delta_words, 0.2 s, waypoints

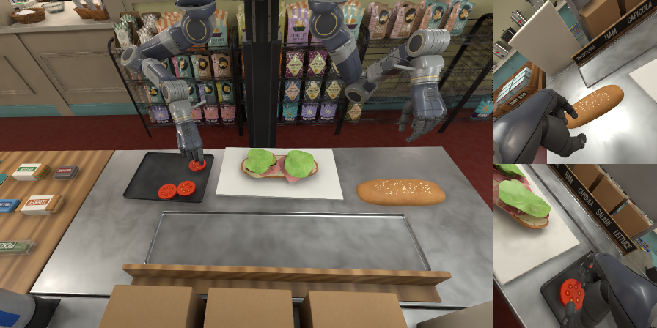R -198 582 565, 0 100 -1, 33 -1 -95, 31, tips 16 15 108, 16 79 109, 6 43 75, -10 40 66, -21 39 59. L 445 461 517, 0 100 0, -4 0 100, 18, tips 15 -24 124, 15 -69 125, 6 -43 74, -10 -40 66, -21 -39 60. Base. Camera 617, -4 74 67, 100 5 0

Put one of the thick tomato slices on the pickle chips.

R left 2 near 1 ccw 4 open 9t500493510i500504509m500500500r500500500l499500499 L right 0 close 1t500500500i500500500m500500500r500500500l500500500 B500500500
